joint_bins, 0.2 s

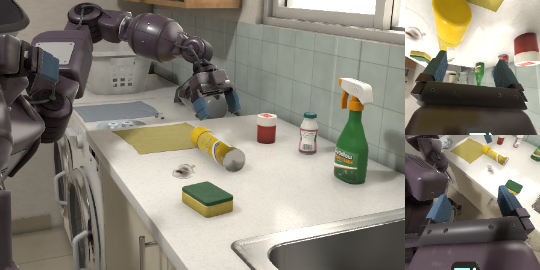R joints 113 44 3 140 -74 86 21, 456 -57 1188, -1 92 -40, 99 7 14, 94. L joints 97 143 -64 118 -43 48 -37, 594 507 1013, 48 -27 -83, 52 85 3, 93. Torso joints 50. Camera 1045 -734 1330, -36 89 -28, 93 38 1

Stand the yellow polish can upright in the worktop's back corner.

128 128 128 128 128 128 128 255 128 126 138 134 129 146 120 253 128
